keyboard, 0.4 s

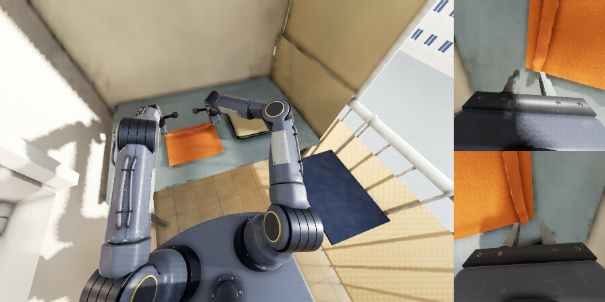R -87 684 690, -13 90 41, -28 -43 86, 41. L -346 684 609, -13 90 41, 28 43 -86, 41. Base. Camera 1541, 0 83 56, 100 0 0

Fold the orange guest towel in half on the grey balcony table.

R> d3 r29 s9 k1 z3 L> d3 r28 s9 k1 z2
